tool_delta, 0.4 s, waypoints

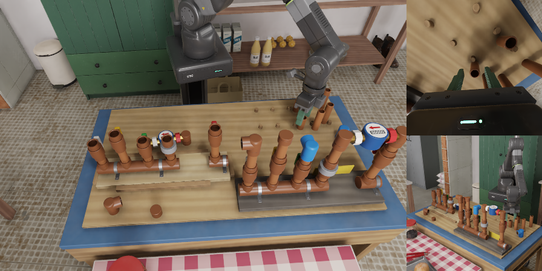R 331 696 688, 0 100 0, 67 0 74, 49. Base. Camera 763, -3 75 66, 100 3 0

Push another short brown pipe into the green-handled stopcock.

R500500515500500500500 B500500500
